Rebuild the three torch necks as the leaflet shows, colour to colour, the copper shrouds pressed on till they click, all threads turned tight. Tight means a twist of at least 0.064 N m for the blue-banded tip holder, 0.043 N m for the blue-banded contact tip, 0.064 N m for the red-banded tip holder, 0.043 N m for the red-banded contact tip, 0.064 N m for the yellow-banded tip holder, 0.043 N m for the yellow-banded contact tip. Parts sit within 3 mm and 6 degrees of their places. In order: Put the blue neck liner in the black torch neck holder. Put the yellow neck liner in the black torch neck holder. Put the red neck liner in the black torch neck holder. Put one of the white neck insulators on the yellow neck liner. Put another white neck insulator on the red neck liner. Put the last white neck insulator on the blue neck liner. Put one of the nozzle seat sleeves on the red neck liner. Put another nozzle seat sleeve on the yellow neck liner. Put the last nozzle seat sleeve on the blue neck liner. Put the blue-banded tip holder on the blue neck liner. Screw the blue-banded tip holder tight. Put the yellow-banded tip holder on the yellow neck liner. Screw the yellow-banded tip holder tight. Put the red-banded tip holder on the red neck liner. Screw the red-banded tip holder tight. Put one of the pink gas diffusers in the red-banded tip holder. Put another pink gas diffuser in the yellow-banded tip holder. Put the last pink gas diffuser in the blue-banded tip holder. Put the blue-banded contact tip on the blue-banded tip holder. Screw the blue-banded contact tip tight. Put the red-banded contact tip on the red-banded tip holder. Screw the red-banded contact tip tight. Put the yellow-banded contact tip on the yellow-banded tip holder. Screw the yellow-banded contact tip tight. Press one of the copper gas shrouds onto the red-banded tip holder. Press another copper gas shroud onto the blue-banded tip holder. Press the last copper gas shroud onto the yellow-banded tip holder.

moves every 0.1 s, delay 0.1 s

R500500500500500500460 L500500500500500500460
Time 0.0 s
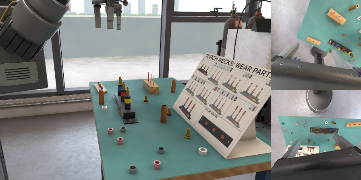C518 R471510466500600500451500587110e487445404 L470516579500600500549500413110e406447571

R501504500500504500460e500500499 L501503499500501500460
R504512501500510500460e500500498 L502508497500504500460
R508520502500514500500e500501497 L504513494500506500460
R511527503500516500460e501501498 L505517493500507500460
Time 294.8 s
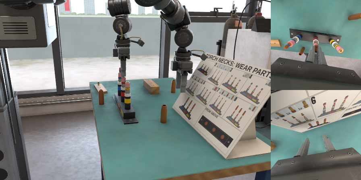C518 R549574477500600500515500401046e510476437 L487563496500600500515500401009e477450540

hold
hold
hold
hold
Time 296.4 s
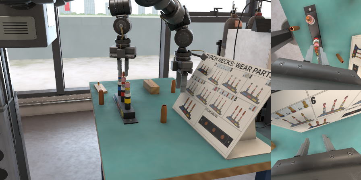C518 R549574477500600500515500401046e510476437 L487563496500600500600500500018e479460547

L500500500500440500500
L500500500500440500500e501509503
L500500500500440500500
L500500500500439500500
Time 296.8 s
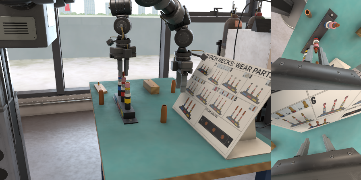C518 R549574477500600500515500401046e510476436 L487564496500600500560500580018e480464549

L500500500500439500500
L500500500500439500500
L500500500500439500500
L500500500500439500500e500500499
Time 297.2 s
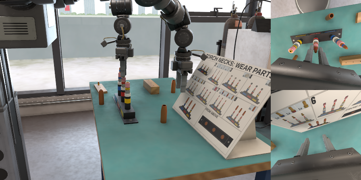C518 R549574477500600500515500401046e510476436 L487564496500600499492501600018e480469551

L500500500500440500500
L499500500500440500500e500500499
L499500500500439500500e500499499
L500500500500439500500e500498498
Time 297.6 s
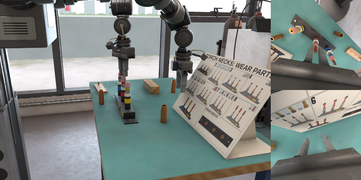C518 R549574477500600500515500401046e510476437 L487564496500600499421501562018e480469551

L500500500500440500500
L500500500500440500500e500498499
L500500500500440501500e500498499
L500499500500440500500e500498499
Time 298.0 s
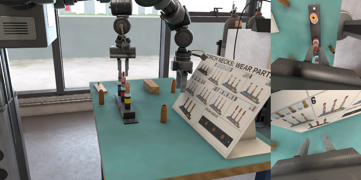C518 R549574477500600500515500401046e510476437 L487564496501600500401501484018e480468551

L499500500500440500500e500498500
L499500500500439500500e500499500
L500500500500443500500
L500500500500462500500
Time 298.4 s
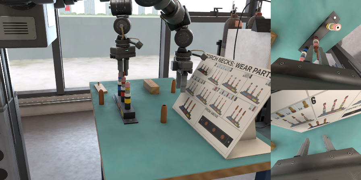C518 R549574477500600500515500401046e510476437 L487564496500600500444500417018e480469551

hold
hold
L500500500500500500500
hold
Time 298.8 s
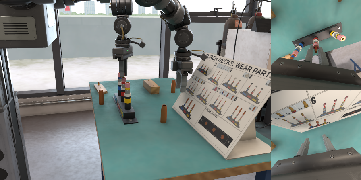C518 R549574477500600500515500401046e510476437 L487564496500600500465500406018e480470551

L500500500500500500489
hold
hold
hold
L500499500500512500500
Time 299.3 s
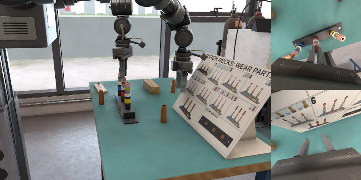C518 R549574477500600500515500401046e510476436 L487564496500600500465500406009e480470551

L500499500500534500497e499490497
L500500500500552500500
L500500500500559500500
L499500500500560500500
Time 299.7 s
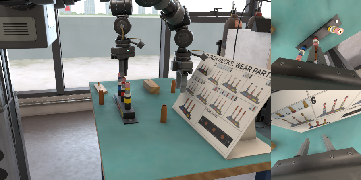C518 R549574477500600500515500401046e510476436 L487564496500600500425500434008e480467550

L499500500500561500500e499487494
L499500500500561500500
L499500500500560500500
L499500500500561500500
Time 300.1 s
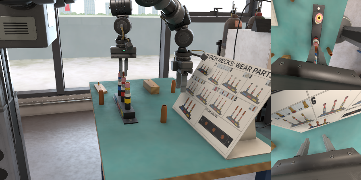C518 R549574477500600500515500401046e510476437 L487564496500600500400500510008e480462548

L499500500500561500500e498487493
L499500500500561500500
L499500500500560500500
L498500500500560500500e497487491
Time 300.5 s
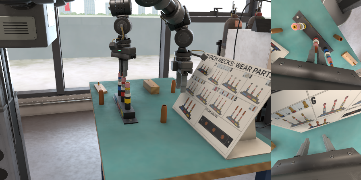C518 R549574477500600500515500401046e510476437 L488564496500600500440500580008e479458546

L498500500500560500500
L498500500500561500500
L498500500500561500500
L498500501500561500500e499496496
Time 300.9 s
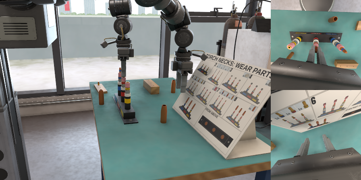C518 R549574477500600500515500401046e510476436 L488564496500600500517500599008e478453542

L498500501500561500500
L498500501500561500500e500500501
L498500501500561500500e500500500
L499500501500560500500e501503502
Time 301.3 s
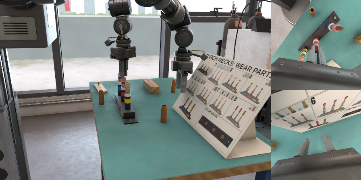C518 R549574477500600500515500401046e510476436 L487564496500600500584500554008e478453542

L499500501500560500500e501503502
L499500501500560500500
L499500501500561500500e500502501
L499500501501560500500
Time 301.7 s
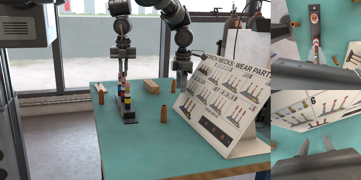C518 R549574477500600500515500401046e510476437 L487564496500600500597500475008e478453542

L499500501500560500500e501504503
L499500501500560500500
L499500501500561500500
L499500501501548500500
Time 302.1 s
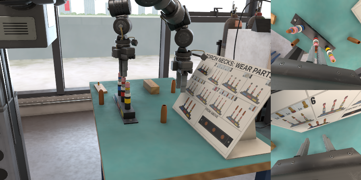C518 R549574477500600500515500401046e510476437 L487564496500600500548500412008e478452541

L500500501501526500500
L500500501500508500500
hold
L500500501500500500500
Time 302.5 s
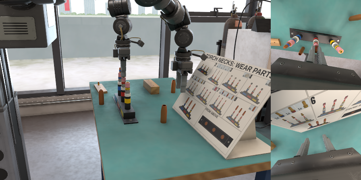C518 R549574477500600500515500401046e510476437 L487564496500600500517500401008e477451540

hold
L500500501500500500510
hold
hold
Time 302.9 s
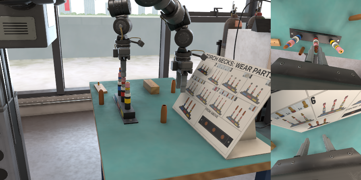C518 R549574477500600500515500401046e510476437 L487564496500600500516500401018e477451540

hold
L499500499500496500500
L499500499500478500500
L500500499500458500500
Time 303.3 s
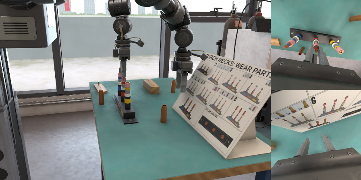C518 R549574477500600500515500401046e510476437 L487564496500600500527500404018e477452541

L500500500500445500500
L500500501500441500500
L500500501500441500500
L500499500500442500500
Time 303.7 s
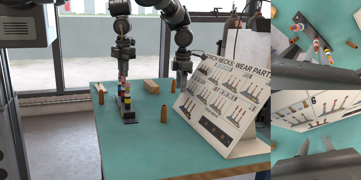C518 R549574477500600500515500401046e510476436 L487564497500600500586500450018e479457545

L500499499500442500500
L500500500500442500500
L500500500500442500500e502511506
L500500500500442500500
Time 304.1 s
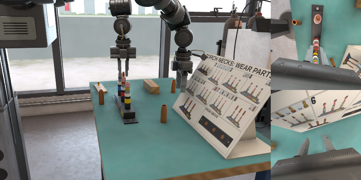C518 R549574477500600500515500401046e510476436 L487564496500600500597500525018e479461548

L500500500500441500500
L499500500500441500500
L499500500500442500500e501510504
L500500500500442500500
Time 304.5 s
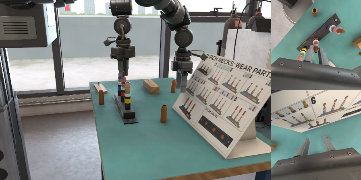C518 R549574477500600500515500401046e510476437 L487564496500600500549500587018e480466550

L500500500500442500500
L500500499500446500500
L500500500500464500500
hold
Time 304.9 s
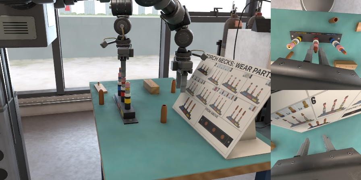C518 R549574477500600500515500401046e510476437 L487564496500600499482501598018e480470552

hold
hold
L499499500501500500488
hold
L500500500500500500500
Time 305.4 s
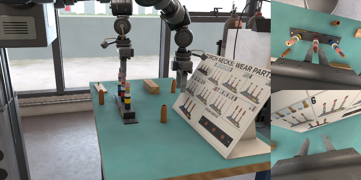C518 R549574477500600500515500401046e510476437 L487564496500600500480500598018e480470551

hold
hold
hold
L500500501500504500500
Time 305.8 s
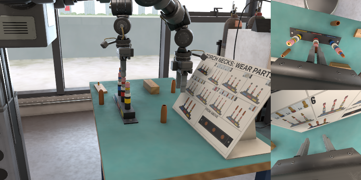C518 R549574477500600500515500401046e510476437 L487564496500600500480500598008e480470551

L500500501500522500500
L500500501500542500500e499489496
L500500500500555500500
L500500500500558500500
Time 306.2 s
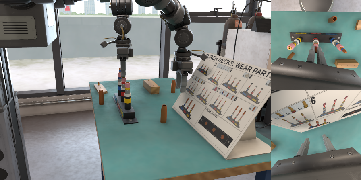C518 R549574477500600500515500401046e510476437 L487564496500600500516500599008e480467550

L500500500500559500500
L500500500500558500500
L500500500500558500500e498486492
L500500500500559500500
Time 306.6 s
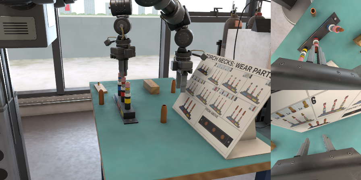C518 R549574477500600500515500401046e510476437 L487564496500600500587500549008e480462548

L500500500500558500500
L499500499500558500500
L499500499500558500500
L499500500500558500500
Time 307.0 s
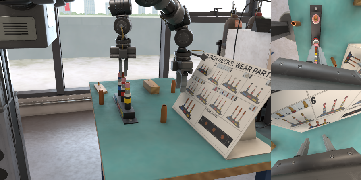C518 R549574477500600500515500401046e510476436 L487564496500600500598500482009e479458545

L499500500500558500500
L499500500500559500500e497487490
L499500500500558500500
L499500501500555500500
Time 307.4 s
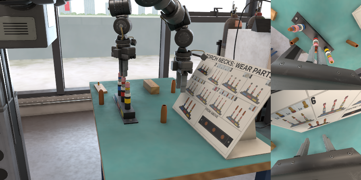C518 R549574477500600500515500401046e510476437 L487564496500600500556500417009e478453542

L499500501500537500500
hold
hold
hold
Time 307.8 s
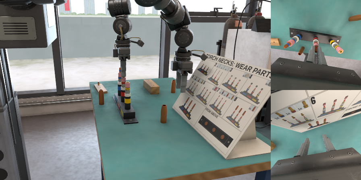C518 R549574477500600500515500401046e510476436 L487564496500600500517500401009e477452541

L500500501501500500525
hold
hold
hold
hold
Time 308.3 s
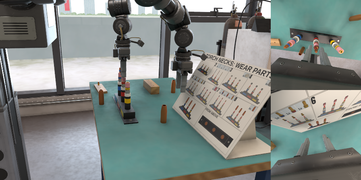C518 R549574477500600500515500401046e510476437 L487564497500600500517500401034e477452541

hold
L500499499500499500500
L500494499500494500500
L499488500500488500500
L499480501499485500500
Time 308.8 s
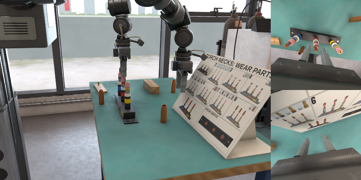C518 R549574477500600500515500401046e510476437 L487562496500600501525501403034e477450541

L498476504499484500500
L494476514500484500500
L487480526500484500500
L480486538500484500500
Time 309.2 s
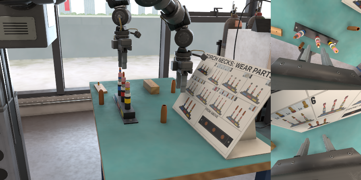C518 R549574477500600500515500401046e510476437 L485553501500600500545500411034e474444548

L476492547500484500500e488488544
L474501552500484500500e488494545
L474508552500484501500
L474515550500485501500
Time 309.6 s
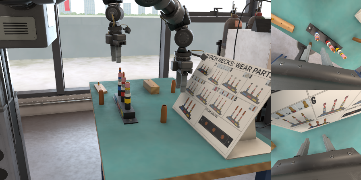C518 R549574477500600500515500401046e510476437 L475552520500600500563499423034e470442566

L475519549500485500500e489524552
L474523548500484500500e488533553
L475525548500484500500e483541558
L476526547501484500500e480540553
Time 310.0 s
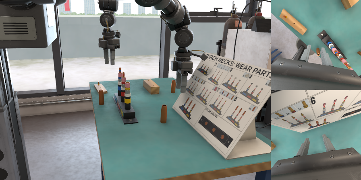C518 R549574477500600500515500401046e510476436 L465561539500600499578499438034e464453588

L476526546501484500500e473543553
L476526546500484500500e463544555
L476527545500484500500e456543554
L476529546500485500500e453538547
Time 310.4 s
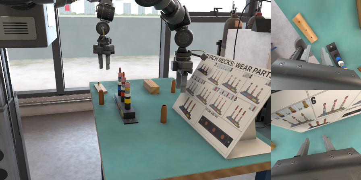C518 R549574477500600500515500401046e510476436 L455571558500600499590500457034e450470610

Re500500501 L477529545500485500500e448536542
L478529542501484500500e448532536
L480528537501484500500e453525528
L485526529501484500500
